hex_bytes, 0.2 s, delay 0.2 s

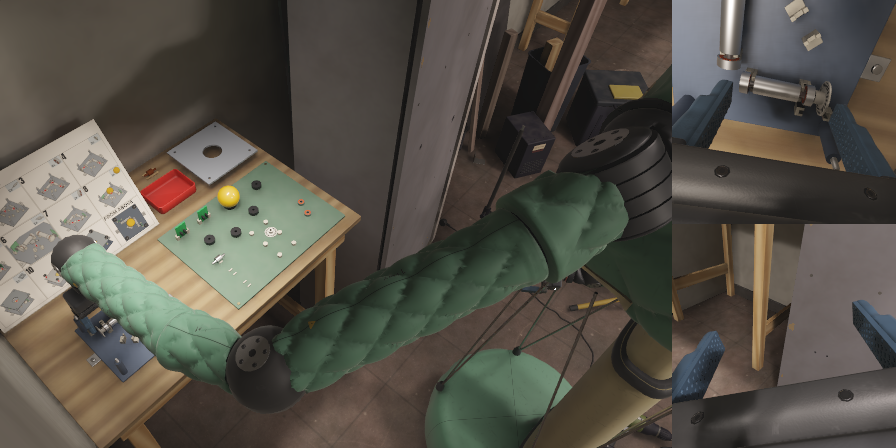R 548 1290 892, -97 14 17, 11 -34 93, 110. L -464 1069 600, 0 100 0, -66 0 -75, 84. Base. Camera 1983, 2 78 63, 100 -3 0

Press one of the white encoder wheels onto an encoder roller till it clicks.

8008008008008008000007FE7FB8168008008003EE800800800
